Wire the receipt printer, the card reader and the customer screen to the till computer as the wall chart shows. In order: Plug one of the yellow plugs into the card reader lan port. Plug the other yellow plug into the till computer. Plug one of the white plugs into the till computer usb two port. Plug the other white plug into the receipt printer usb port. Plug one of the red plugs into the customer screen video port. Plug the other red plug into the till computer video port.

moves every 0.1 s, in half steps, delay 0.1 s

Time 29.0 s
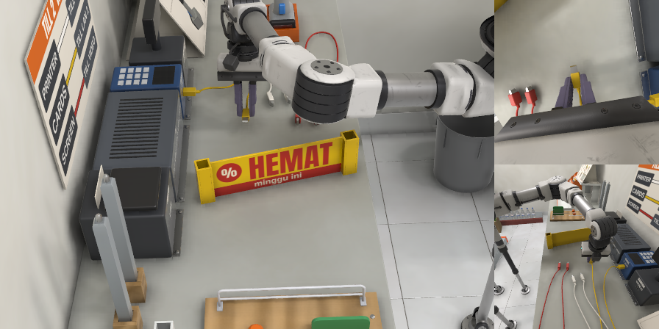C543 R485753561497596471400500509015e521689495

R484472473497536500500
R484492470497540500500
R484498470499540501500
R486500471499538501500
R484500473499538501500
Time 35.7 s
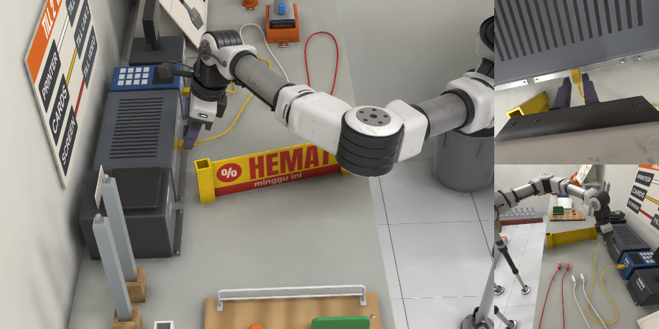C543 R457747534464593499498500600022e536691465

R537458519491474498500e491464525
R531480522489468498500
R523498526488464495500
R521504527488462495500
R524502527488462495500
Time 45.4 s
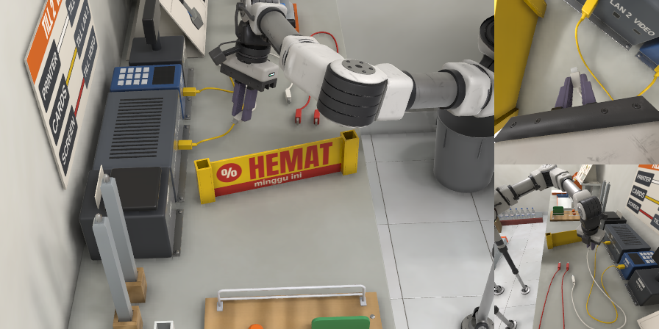C543 R481745546478595477429500571016e532679476

R475500453500538500500
R475500453500540500500
R476500455500540500500
R476500455499538501500
R476500455499538501500
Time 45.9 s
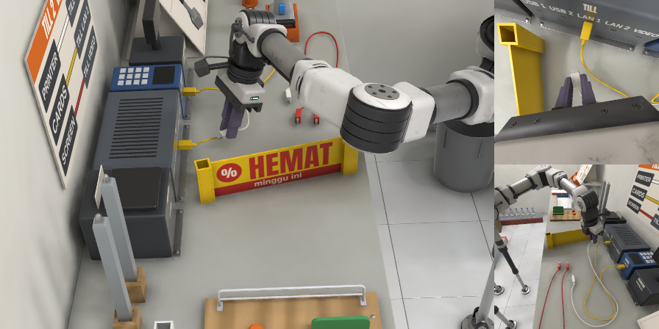C543 R476745534471595486456500590016e539681466

R475502453501538501500
R472502453501538501500
R468508458500536500500
R463518467499530501500
R462524477499520501500
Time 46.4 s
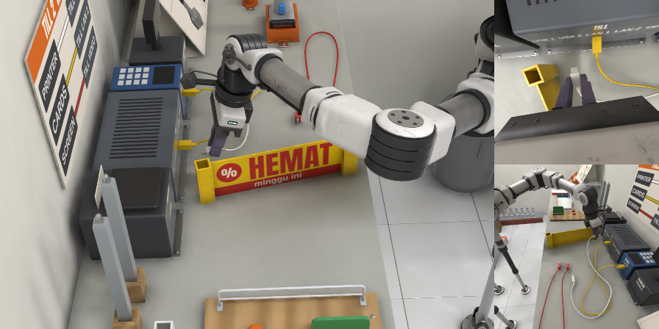C543 R468746522467594496488500599016e546686456

R467524489500510500500
R479518497500504500500
hold
hold
hold
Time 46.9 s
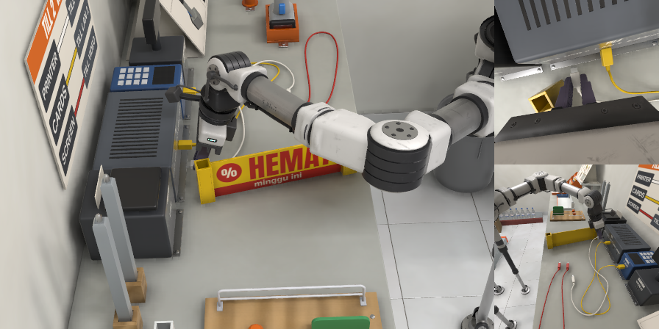C543 R462751519467594499498500600016e545690456

R493498505
R488498511
R485498514
R485498514501500501500
R486498509
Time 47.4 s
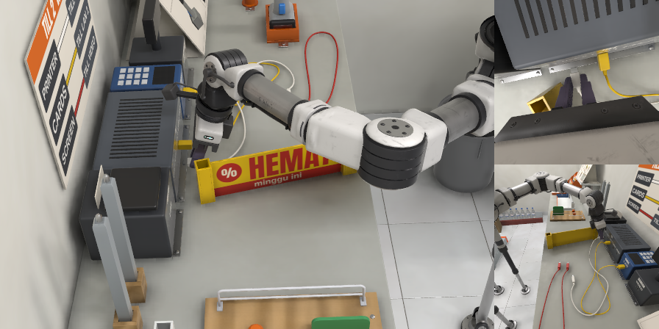C543 R460751521467594499498500600016e543690458

R487498502
R489500501
R489500501
R487500499
R487500499
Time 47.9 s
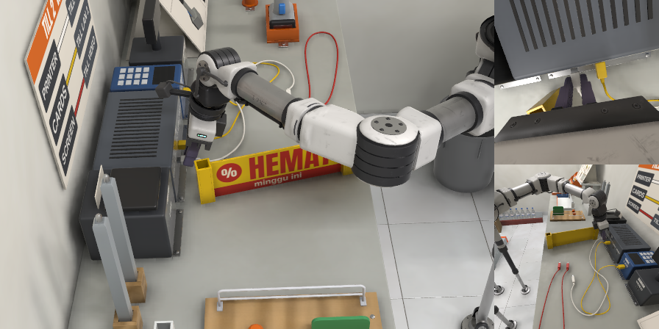C543 R456750522467594500498500600016e541691459

R484500499
R484500499
R482500500
R482500500
hold
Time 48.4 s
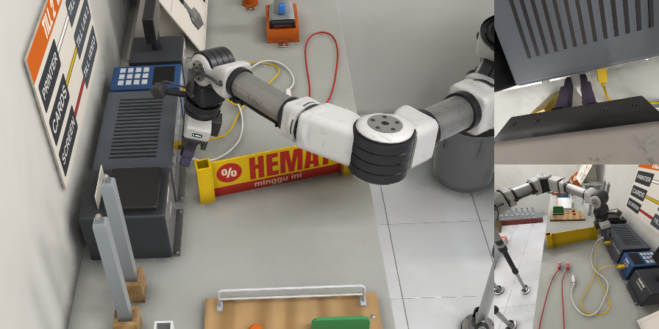C543 R455750522468595500498500600016e539691461

hold
R494500500
R501500499
R503500500
hold
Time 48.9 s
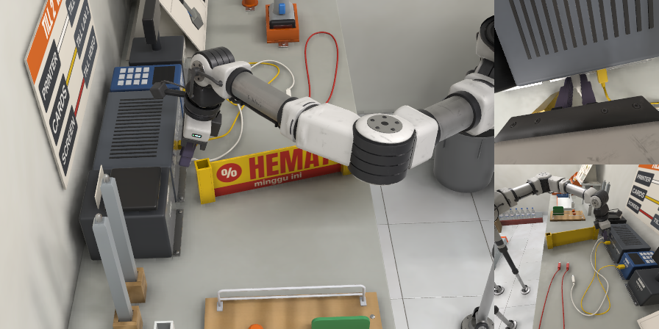C543 R455750522466594500498500600016e540691460

hold
R503500500500500500510
R503500500500500500507
hold
hold
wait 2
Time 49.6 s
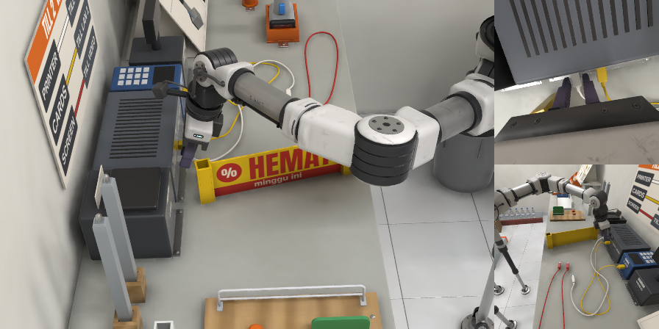C543 R455750522466594500498500600023e540691460

R506490500
R513472501
R527456508501494499500
R541446520504486498500
R548458530508476500500
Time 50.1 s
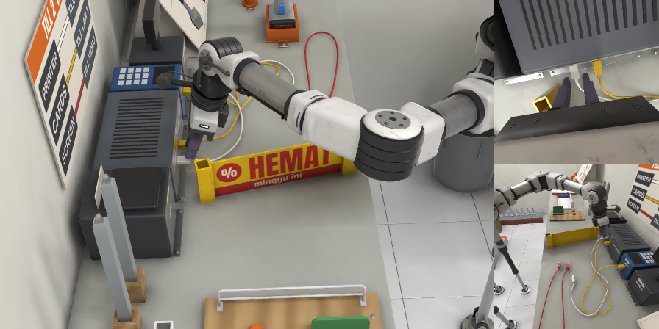C543 R459744523466594500495499600023e542688459

R545478540510468501500
R541498544511466502500
R538502547511466502500e491498510
R538504547513464501500
R538504547513464504500
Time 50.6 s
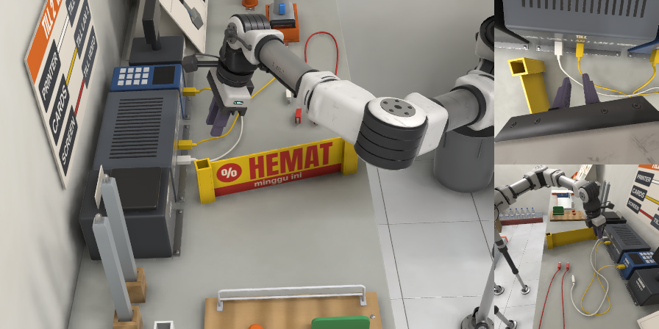C543 R470740534465594499467489594023e543683460

R537504546512464505500
R538504545512464505500
R537504546512464505500
R537504546510464506500
R537502546510464506500
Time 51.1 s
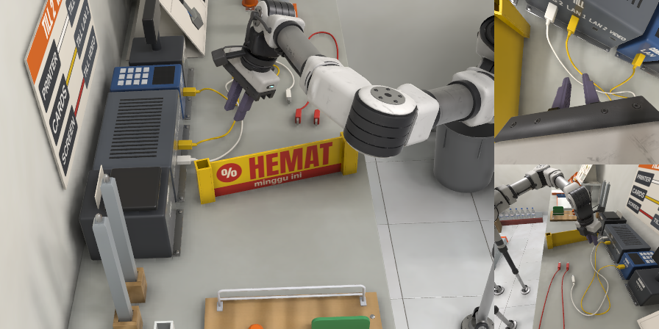C543 R480741547461592497439477576023e539681465

R538502545509466508500
R538504545509466508500
R537504546508464509500e473498543
R535502545508464509500e464522546
R537502546508464509500e463524547
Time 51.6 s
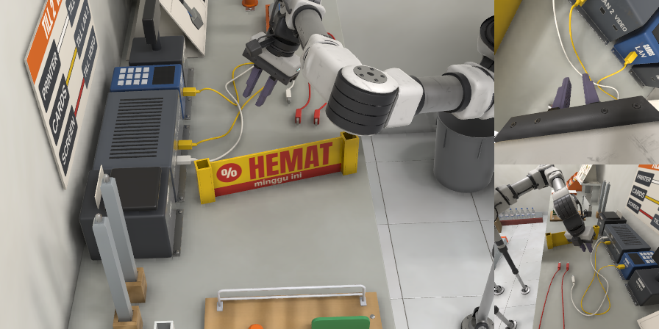C543 R490742559456589491421467551023e533678475

R536502543506464511500e468506557
R536502543505464512500e471494565
R536502543505464512500
R539502543503464511500
R539506543503464511500e484478585
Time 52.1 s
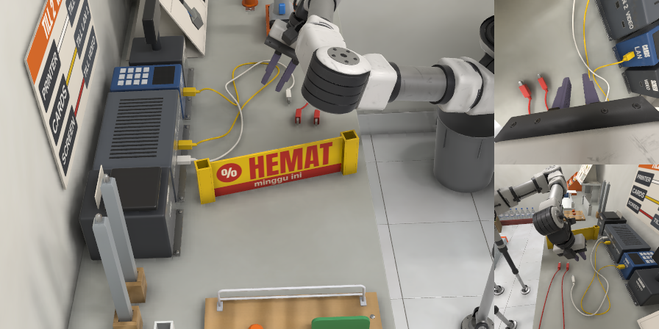C543 R500742570452585481413456521023e525680490

R538510545502466513500
R536520540501470511500
R533534538500476508500
R524540530502484504500
R515536519
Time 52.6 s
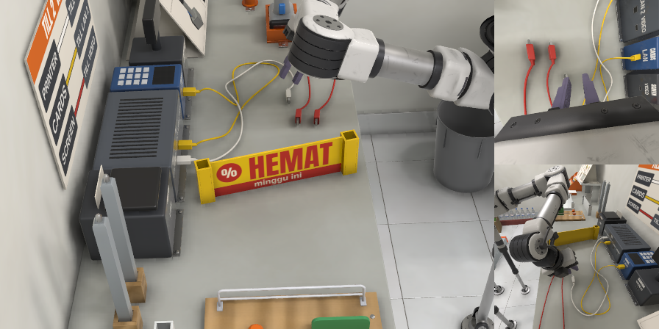C543 R509748581451581468415447497023e520679512

R507524507501498501500
R503512503
hold
hold
hold
R501506501500500500496
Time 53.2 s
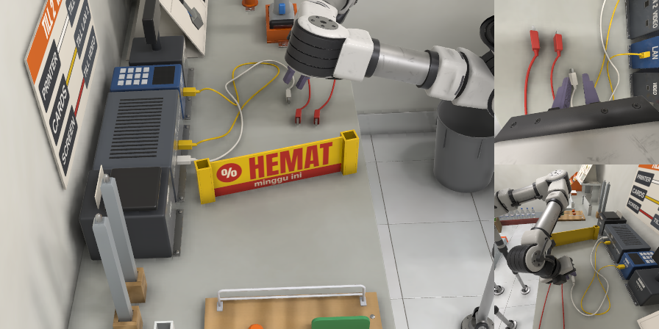C543 R510752583451581468415447495023e519682517

R502514504500502500500
R502518504
R502516504
R502516504500502500500
R503516503
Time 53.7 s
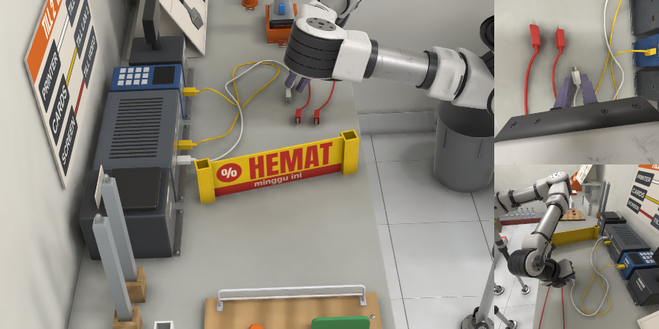C543 R511756584451581469415447496019e518684518

R500518497
R495518493
R491512495
R491506498
R490506496499500499500
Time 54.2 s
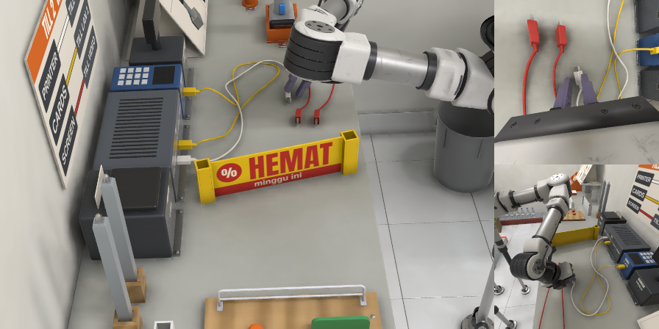C543 R510759584450581469416446497019e518685518

R490506496
R491506498
R491506498
R494506497500500494500
R496506499499500489500
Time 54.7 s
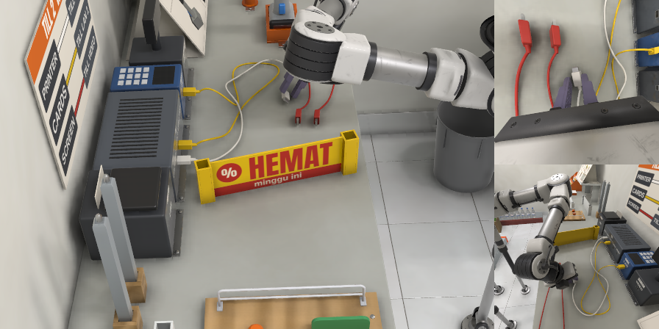C543 R508759583450581469415447497019e518685517

R496506499499500483500
R496506499500500479500
R496506499502500477500
R496506499502500477500
hold
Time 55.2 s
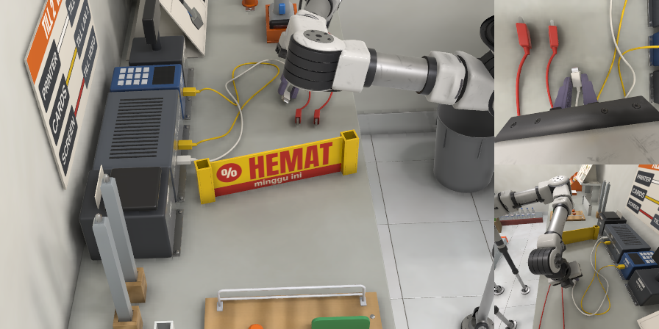C543 R507760583466589470407464497019e518688513

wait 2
R499502499500500500497
R499502499500500500496
R499502499500498500509
hold
R499502499500500500497
hold
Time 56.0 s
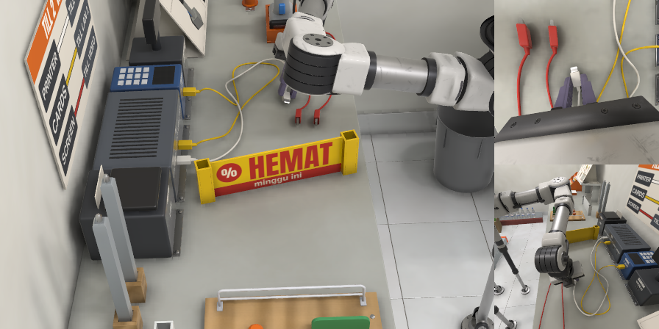C543 R507760583468590470406466496016e517689513

R497504500500500494500
R497504500500500482509
R497504500501500472497
R500506500500500467496
R500506500500500467509
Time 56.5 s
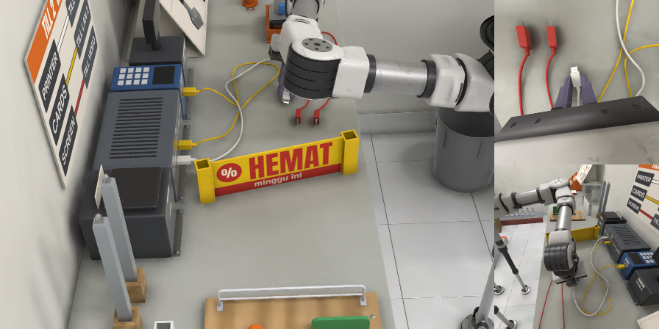C543 R507760583479593470403477497016e517691512

R500504500500500467500e499506501
R500504500501500474500e501492501
hold
hold
hold
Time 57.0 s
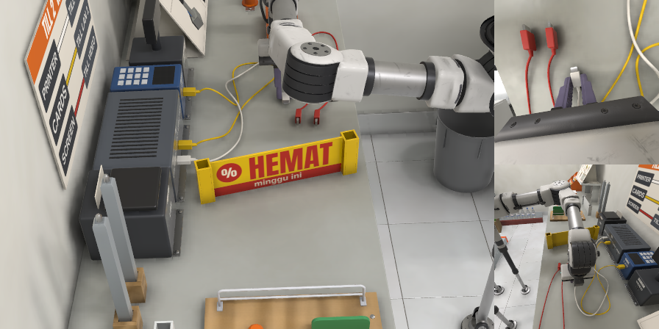C543 R507761583501596470400500496017e517692512

hold
hold
R500480500501500499490
R500454500
R499426501500500500500
R500408500
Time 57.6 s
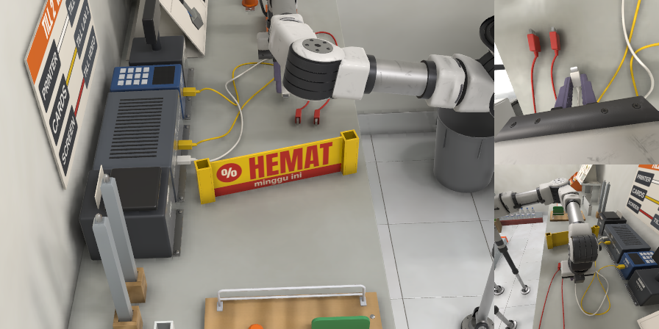C543 R507755583501596471400500497016e517690511

R499394499
R495390490500504500500
R487400470499514499500
R478418446499524499500
R472448427500532500500
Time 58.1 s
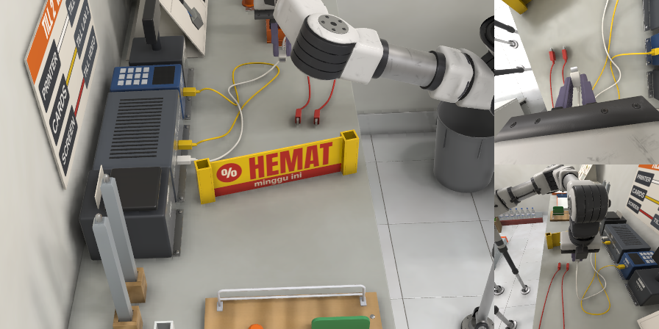C543 R505728579499596471400500504016e521677509

R467476417499536501500
R465494413497538500500
R465500413499540499500
R465500413500540500500
R467500411500540500500
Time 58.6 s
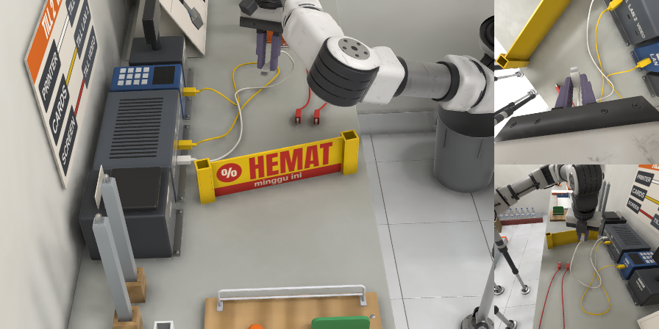C543 R495723554488595473408500540016e529676484

R468500413500540500500
R467500414500538500500
R465500413499538501500
R465500413497540500500
R467500414499540499500
